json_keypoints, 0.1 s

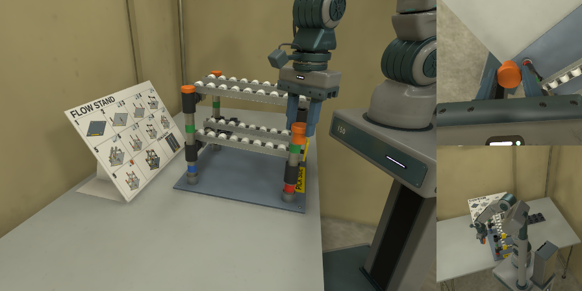R 403 93 1025, 1 0 -100, 43 -90 0, 37. Base. Camera 680 560 1227, -19 -88 -43, -98 21 0
{"arm": {"points": [401.9, 93.0, 1144.6, 391.0, 119.1, 1024.5, 415.6, 67.3, 1024.7]}, "base": [0.0, 0.0, 0.000]}

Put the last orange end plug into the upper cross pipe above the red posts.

{"arm": {"points": [387.4, 47.9, 1191.7, 379.8, 70.5, 1071.7, 396.6, 25.8, 1071.7]}}
